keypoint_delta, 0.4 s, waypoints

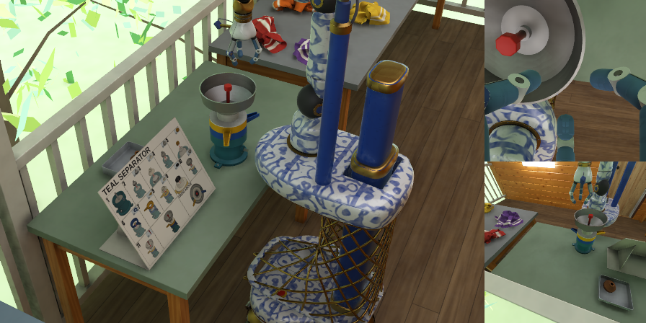R 7 1127 1918, 0 100 -1, 74 1 67, 52, tips 0 -34 146, 30 17 146, -29 17 146. Base. Camera 2242, 0 64 77, 100 -1 0

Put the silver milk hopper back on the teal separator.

done
